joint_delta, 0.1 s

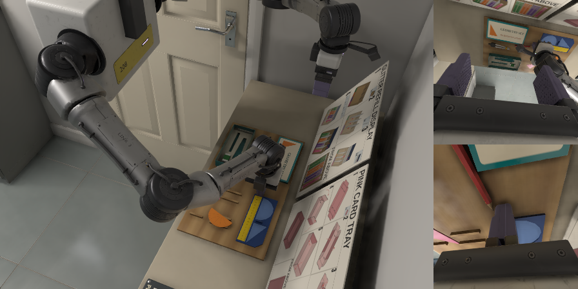R joints 63 24 -91 87 66 -78 -24, 512 -84 25, 0 -1 -100, 100 -1 0, 0. L joints 88 19 -73 76 84 -105 56, 606 84 350, 0 0 -100, 0 -100 0, 94. Torso joints 404. Base. Camera 663 -805 1048, -25 61 -75, 93 37 -1

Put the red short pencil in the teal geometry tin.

R503501502506502495503501 B500500500
